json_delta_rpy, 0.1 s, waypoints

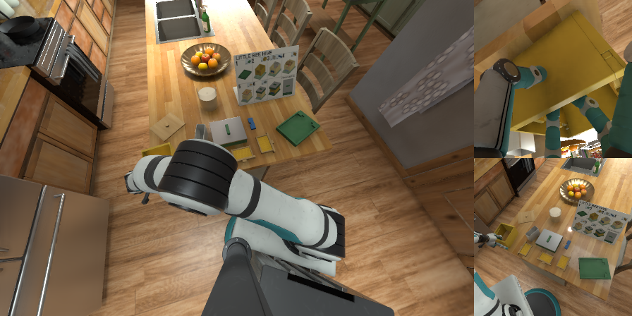R 128 633 104, 31 24 -92, 73 55 39, 36, tips 0 -25 147, 113 -36 129, 15 21 147, -16 21 147, -113 -36 129. Base. Camera -2 209 858, 40 12 -91, 29 -96 0

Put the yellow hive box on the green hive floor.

{"arm": {"position": {"x": -0.2, "y": -0.1, "z": -2.4}, "rotation": {"roll": 0.7, "pitch": -0.4, "yaw": 0.3}, "grip": 0.19, "thumb": {"thumb_x": 0.0, "thumb_y": 3.5, "thumb_z": 0.0}, "index": {"index_x": -0.7, "index_y": -0.2, "index_z": -0.5}, "middle": {"middle_x": -2.2, "middle_y": -2.9, "middle_z": 0.0}, "ring": {"ring_x": 2.2, "ring_y": -2.9, "ring_z": 0.0}, "little": {"little_x": 0.7, "little_y": -0.2, "little_z": -0.4}}}
